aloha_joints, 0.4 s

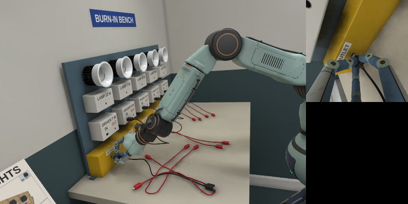R joints -26 47 86 -118 28 -46, 688 244 858, 81 -3 -58, -58 1 -81, 9, tips 0 -7 144, 14 5 145, -15 5 145. Torso joints 229. Base. Camera 180 926 1298, 41 -87 -27, -91 -39 -13
[-0.449, 0.823, 1.494, -2.059, 0.495, -0.811, 0.06, 0.000, -0.007, 0.144, 0.014, 0.005, 0.145, -0.015, 0.005, 0.145, 0.229, 0.000, 0.000, 0.000]

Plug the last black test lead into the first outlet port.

[-0.441, 0.844, 1.445, -2.025, 0.477, -0.857, 0.09, 0.000, -0.003, 0.142, -0.021, -0.003, 0.119, 0.020, -0.002, 0.120, 0.229, 0.000, 0.000, 0.000]
